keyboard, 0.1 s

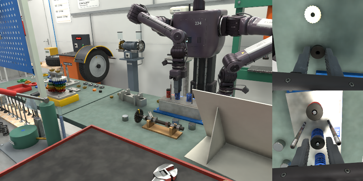R 212 367 1049, 0 100 0, 61 0 79, 31. L 441 483 967, 0 100 0, -61 0 -79, 28. Base. Camera 1360, -2 32 95, 100 5 0

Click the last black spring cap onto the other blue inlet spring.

R> z33 L> s1 x28
